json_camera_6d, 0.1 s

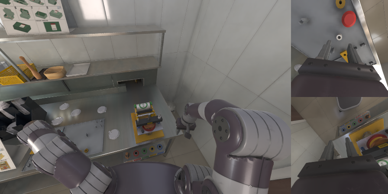R 227 225 619, -1 73 69, -100 -7 6, 38. L -637 356 754, 0 71 70, -51 60 -61, 52. Base. Camera 883, 0 -72 -69
{"right": {"position": [0.227, 0.225, 0.619], "rotation": [-0.090, 0.683, -0.725, -0.996, -0.066, 0.061], "gripper": 0.038}, "left": {"position": [-0.637, 0.356, 0.754], "rotation": [0.858, 0.360, -0.366, -0.513, 0.601, -0.613], "gripper": 0.052}, "base": [0.000, 0.000, 0.000]}

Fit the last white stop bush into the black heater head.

{"right": {"position": [0.226, 0.225, 0.619], "rotation": [-0.089, 0.683, -0.725, -0.996, -0.066, 0.061], "gripper": 0.038}, "left": {"position": [-0.636, 0.371, 0.769], "rotation": [0.858, 0.364, -0.361, -0.513, 0.597, -0.616], "gripper": 0.038}, "base": [0.000, 0.000, 0.000]}
